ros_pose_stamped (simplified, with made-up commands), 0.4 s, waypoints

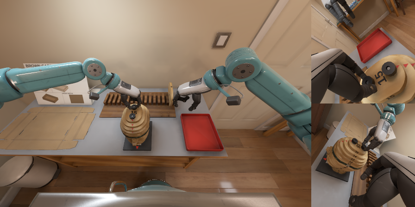R 401 -115 292, 0 0 -100, 35 94 0, 27, tips 15 18 124, 15 76 126, 6 44 74. L 449 104 238, 0 0 -100, -12 99 0, 9, tips 22 -30 124, 15 -64 125, 7 -45 63. Base. Head 0 49. Camera 128 0 621, 66 0 -75, 0 -100 0
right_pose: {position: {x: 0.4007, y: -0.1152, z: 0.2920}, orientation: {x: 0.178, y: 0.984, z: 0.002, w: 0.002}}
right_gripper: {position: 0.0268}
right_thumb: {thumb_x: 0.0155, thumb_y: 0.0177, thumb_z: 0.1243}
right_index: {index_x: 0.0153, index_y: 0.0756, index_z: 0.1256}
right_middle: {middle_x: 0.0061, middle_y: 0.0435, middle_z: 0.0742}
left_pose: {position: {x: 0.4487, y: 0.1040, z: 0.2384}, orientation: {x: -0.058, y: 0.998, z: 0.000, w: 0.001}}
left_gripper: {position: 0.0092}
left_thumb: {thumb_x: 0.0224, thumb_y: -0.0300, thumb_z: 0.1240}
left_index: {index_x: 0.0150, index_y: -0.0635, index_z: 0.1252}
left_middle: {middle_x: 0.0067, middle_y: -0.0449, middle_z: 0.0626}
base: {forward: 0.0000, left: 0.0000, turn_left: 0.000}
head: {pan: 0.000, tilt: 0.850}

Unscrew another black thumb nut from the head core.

right_pose: {position: {x: 0.4002, y: -0.1148, z: 0.2925}, orientation: {x: 0.178, y: 0.984, z: 0.002, w: 0.002}}
right_gripper: {position: 0.0271}
right_thumb: {thumb_x: 0.0153, thumb_y: 0.0176, thumb_z: 0.1245}
right_index: {index_x: 0.0152, index_y: 0.0753, index_z: 0.1256}
right_middle: {middle_x: 0.0061, middle_y: 0.0436, middle_z: 0.0736}
left_pose: {position: {x: 0.4463, y: 0.1047, z: 0.2384}, orientation: {x: -0.087, y: 0.996, z: 0.000, w: -0.002}}
left_gripper: {position: 0.0000}
left_thumb: {thumb_x: 0.0237, thumb_y: -0.0521, thumb_z: 0.1166}
left_index: {index_x: 0.0187, index_y: -0.0412, index_z: 0.1167}
left_middle: {middle_x: 0.0066, middle_y: -0.0447, middle_z: 0.0633}
base: {forward: -0.0001, left: 0.0000, turn_left: 0.000}
